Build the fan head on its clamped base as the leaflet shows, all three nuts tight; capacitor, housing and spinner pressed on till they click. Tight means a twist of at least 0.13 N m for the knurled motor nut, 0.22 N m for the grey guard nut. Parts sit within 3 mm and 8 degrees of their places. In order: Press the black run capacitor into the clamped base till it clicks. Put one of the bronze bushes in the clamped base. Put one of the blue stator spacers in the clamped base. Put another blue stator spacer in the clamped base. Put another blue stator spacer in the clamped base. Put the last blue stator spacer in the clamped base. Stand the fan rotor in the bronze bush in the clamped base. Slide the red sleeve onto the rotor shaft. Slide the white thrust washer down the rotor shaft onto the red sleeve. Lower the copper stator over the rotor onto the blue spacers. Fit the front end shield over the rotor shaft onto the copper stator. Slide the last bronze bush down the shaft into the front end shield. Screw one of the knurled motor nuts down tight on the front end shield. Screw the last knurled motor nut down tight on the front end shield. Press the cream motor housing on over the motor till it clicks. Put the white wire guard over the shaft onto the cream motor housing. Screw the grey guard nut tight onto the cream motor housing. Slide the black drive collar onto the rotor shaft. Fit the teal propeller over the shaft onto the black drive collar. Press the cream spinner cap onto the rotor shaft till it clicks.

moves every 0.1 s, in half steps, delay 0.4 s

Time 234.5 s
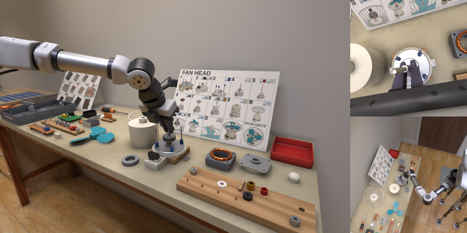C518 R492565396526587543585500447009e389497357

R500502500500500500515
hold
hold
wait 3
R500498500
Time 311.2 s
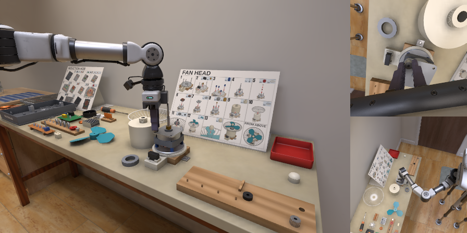C518 R481561392500600500516500599016e397495360

R500500500501606502500e497510499
R500500500500606500500
R499500498500606500500
R499500498500606500500
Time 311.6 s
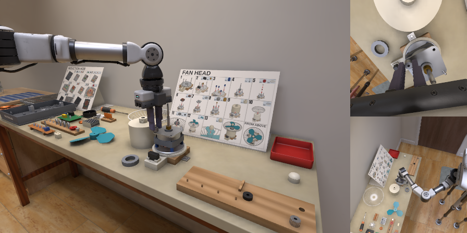C518 R481561392500600500580500559016e397496360

R499500498500606500500
R499500498499606503500
R499500498499606503500
R499498498499606503500
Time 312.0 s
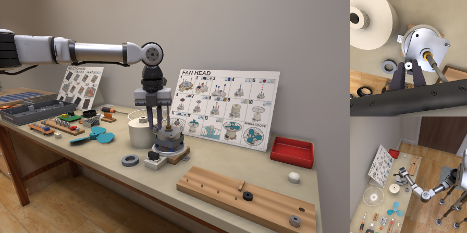C518 R481561392500600501599500486016e397497360

R499498498500606500500
R499498498500606500500
R499498498500606500500
R500498500499606503500
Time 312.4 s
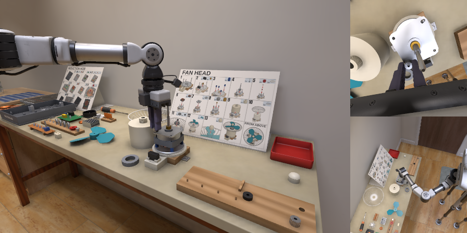C518 R481561392500600500560500420016e397498360

R500498500499606503500e500506500
R500498500500606500500
R500498500500606500500
R500498500500606500500
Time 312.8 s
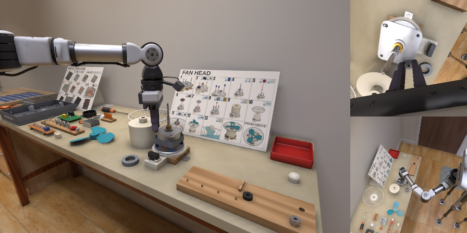C518 R481561392501600500486500401016e396498360

R500498500501606502500
R500498500501606502500
R500498500500606500500
R500498500500606500500
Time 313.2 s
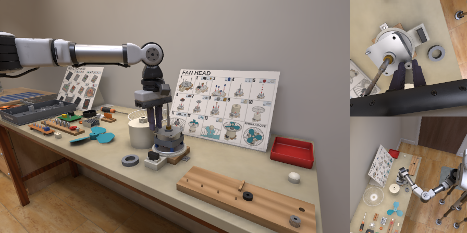C518 R481561392500600500420500439016e397499360

R500498500500606500500
R500498500501606502500
R500498500501606502500
R500498500500598500510
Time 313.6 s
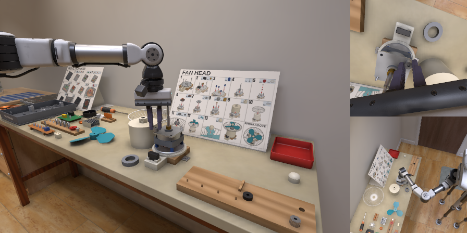C518 R481561392500600500401500513016e397499360

R500498500500562500500
R500498500500524500500e497508499
hold
hold
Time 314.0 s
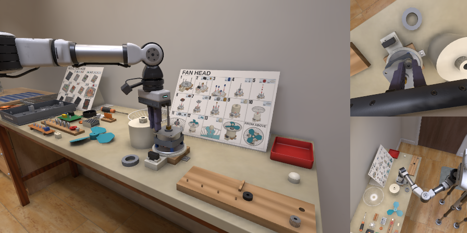C518 R481561392500600500438500579016e397499360

hold
R500502500500492500500
R500502500500456500500
R500500500500418500500
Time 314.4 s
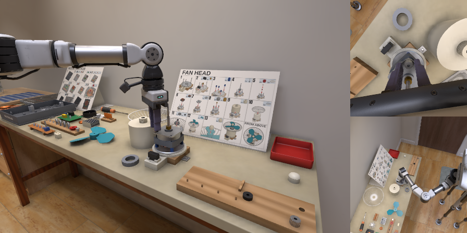C518 R481561392500600500454500589026e397500360

R500500500500398500500
R500500500500394500500
R500500500500394500500
R500500500500394500500
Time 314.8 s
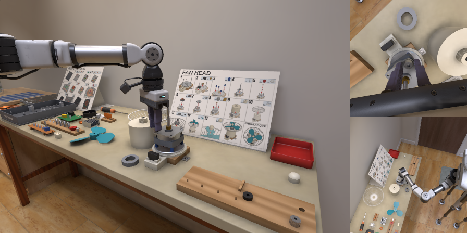C518 R481561392500600500436500577026e397500360

R500500500499394498500e495504498
R500500500501394497500
R500500500500394500500
R500500500500394500500
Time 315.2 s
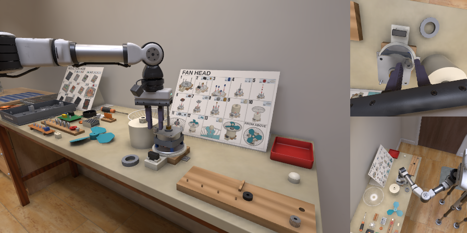C518 R481561392500600500401500510026e397499360

R500500500500394500500
R500500500500394500500
R500500500499394498500e497502499
R500500500501394497500
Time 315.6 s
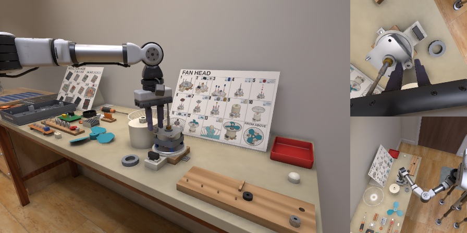C518 R481561392500600500422500437026e397499360

R500500500500396500500
R500500500500396500500
R500500500500394500500
R500500500500394500500e497502499
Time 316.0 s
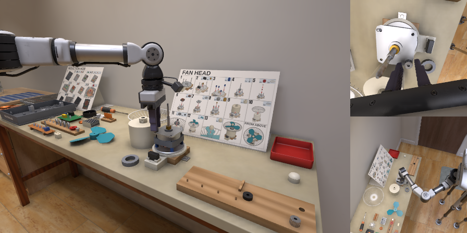C518 R481561392500600500489500401026e397498360

R500498500500394500500
R500500500500394500500
R500500500502394499500
R500500500502394499500
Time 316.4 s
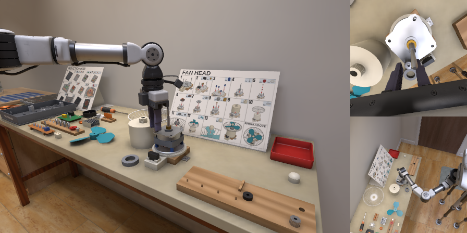C518 R481561392500600500562500422026e397498360

R500500500499394498500
R500500500499394498500
R500500500500394500500
R500500500500394500500
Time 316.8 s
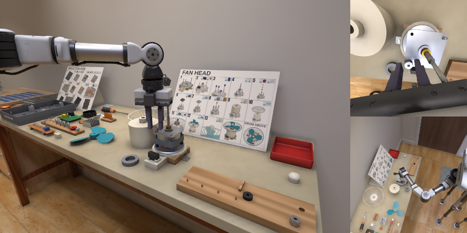C518 R481561392500600500599500488026e397497360

R500500500500394500500e500502500
R500500500500394500500
R500500500499394498500
R500500500499402498500
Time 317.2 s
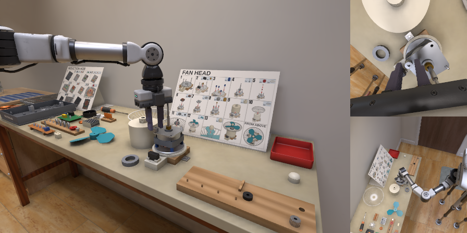C518 R481561392500600500579500562026e397496360

R500500500500438500500
hold
hold
R500500500500500500487
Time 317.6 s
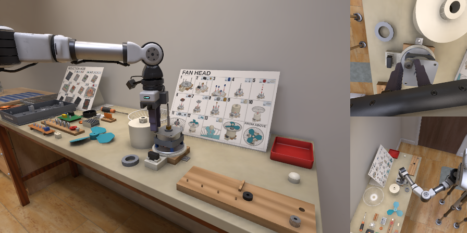C518 R481561392500600500513500599026e397496360

hold
hold
hold
hold
hold
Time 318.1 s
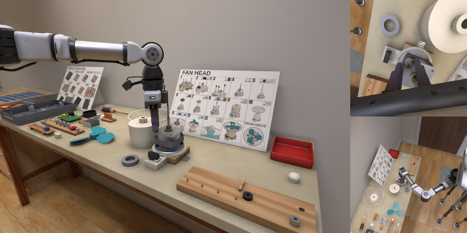C518 R481561392500600500495500600026e397495360

R500500500500500500495
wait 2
R500500500500544500500
R500500500500586500500
R500500500500604500500
R500500500501606502500
R500500500501606502500
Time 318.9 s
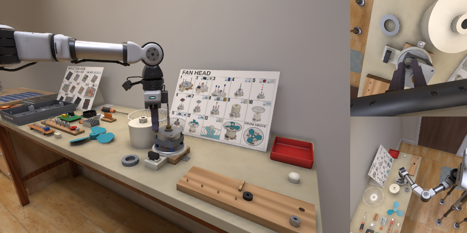C518 R481561392500600500495500600017e397495360

R500500500500606500500
R500500500500606500500e495512498
R500500500500606500500
R500500500500606500500
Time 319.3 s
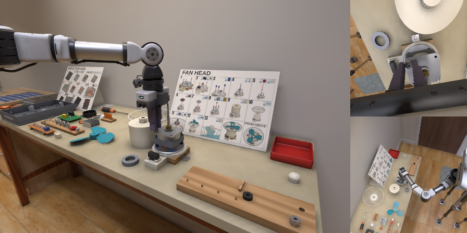C518 R481561392500600500560500580017e397496360

R500500500500606500500
R500500500501606502500
R500500500501606502500
R500500500500606500500
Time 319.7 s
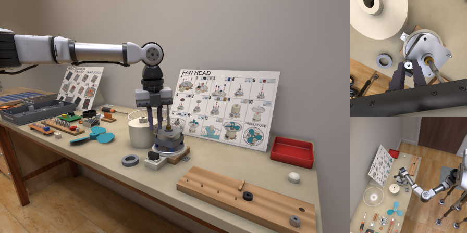C518 R481561392500600500599500515017e397497360

R500500500500606500500
R500500500500606500500
R500500500501606502500
R500500500501606502500
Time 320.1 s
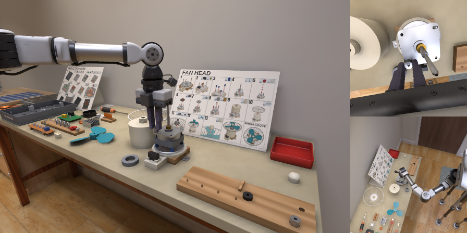C518 R481561392500600500580500441017e397498360

R500500500501606502500
R500500500500606500500
R500500500500606500500
R500500500500606500500e498508501
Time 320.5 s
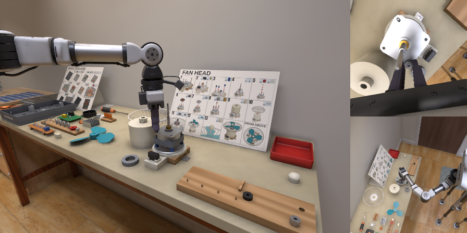C518 R481561392500600500515500401017e397498360

R500500500501606502500
R500500500501606502500
R500500500501606502500
R500498500498606501500e503506501
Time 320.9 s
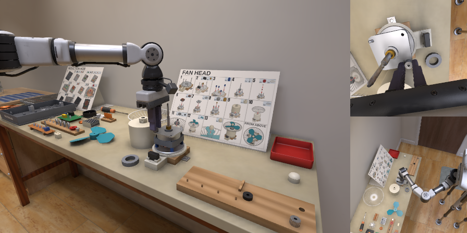C518 R481561392500600500441500419017e397498360

R500498500498606501500
R500498500501606502500
R500498500503606501500
R500498500500606500500
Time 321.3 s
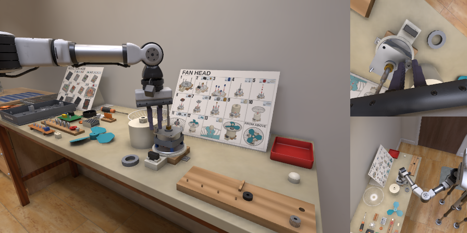C518 R481561392500600500401500484017e397499360

R500498500500598500510
R500498500500562500509
hold
R500498500501504502500
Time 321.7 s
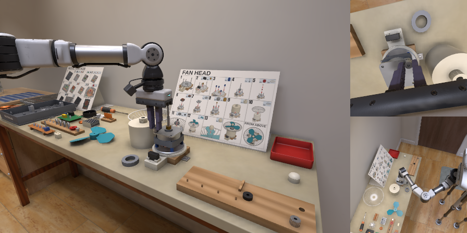C518 R481561392500600500419500558017e397500360

R499500498501492502500
R499502498500456500500
R500502500499418498500e497506499
R500500500499398498500
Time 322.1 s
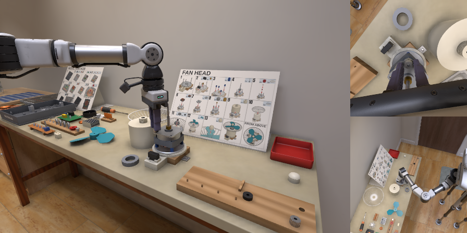C518 R481561392500600500454500589027e397500360

R500500500500394500500
R500500500500394500500
R500500500500394500500
R500500500500394500500
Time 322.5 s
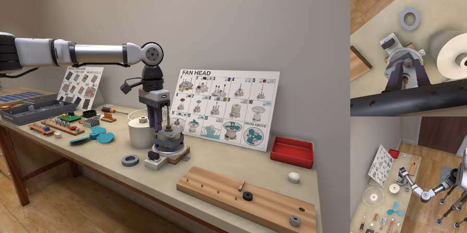C518 R481561392500600500429500571026e397500360

R500500500499394498500e497504499
R500500500499394498500
R500500500500394500500
R500500500500394500500
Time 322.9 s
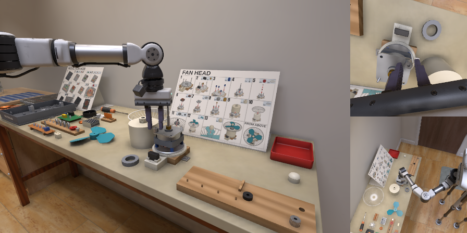C518 R481561392500600500400500500026e397499360

R500500500500394500500
R500500500500394500500
R500500500502396499500e497500499
R500500500502396499500
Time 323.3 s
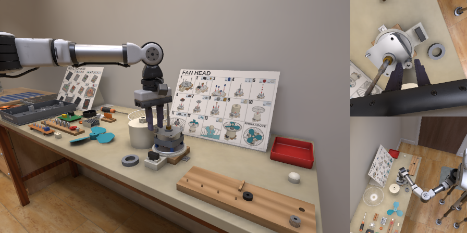C518 R481561392500600500429500430026e397499360

R500500500499394498500
R500500500499394498500
R500500500500394500500
R500500500500394500500
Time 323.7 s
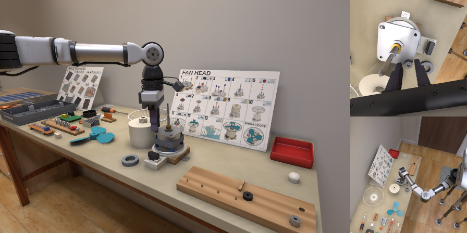C518 R481561392500600500499500400026e397498360

R500500500500394500500
R500500500500394500500e500502500
R500500500500394500500
R500500500500394500500
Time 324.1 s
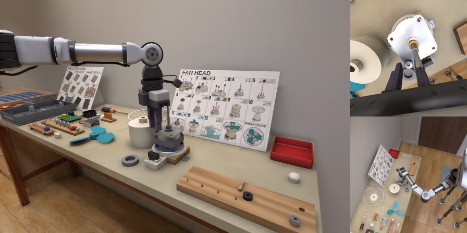C518 R481561392500600500569500428026e397498360

R500498500500394500500
R500500500500394500500
R500500500500394500500
R500500500502394499500
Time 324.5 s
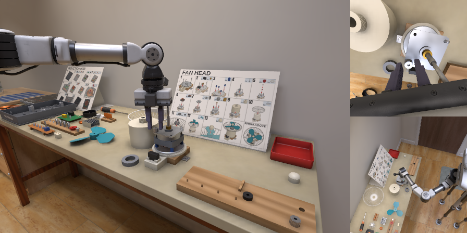C518 R481561392500600500600500498026e397497360

R500500500502394499500
R500500500499394498500e497502499
R500500500499402498500
R500500500500438500500
